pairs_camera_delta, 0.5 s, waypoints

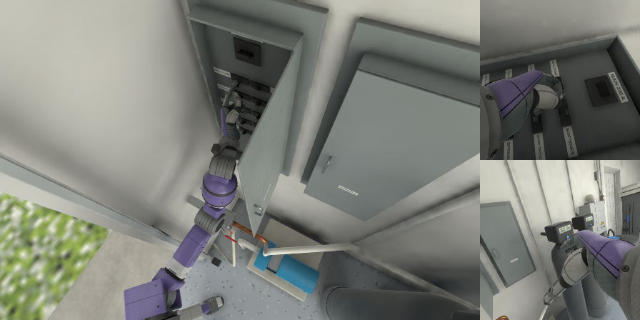R 68 691 441, 20 -48 85, 92 -20 -33, 96, tips 15 -12 123, 21 106 124, 4 106 125, -13 107 122. L 26 -190 760, 71 -68 -19, 52 68 -51, 0, tips 33 -78 95, 30 -110 121, 5 -40 64, -10 -37 59. Camera 2187, -9 -43 -90

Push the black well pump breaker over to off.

R: position x=+0 y=+0 z=+0 | L: position x=-7 y=+29 z=+21 rotation rx=-0.3 ry=+0.2 rz=+0.0 index index_x=-1 index_y=-1 index_z=+0 ring ring_x=+0 ring_y=+0 ring_z=+0
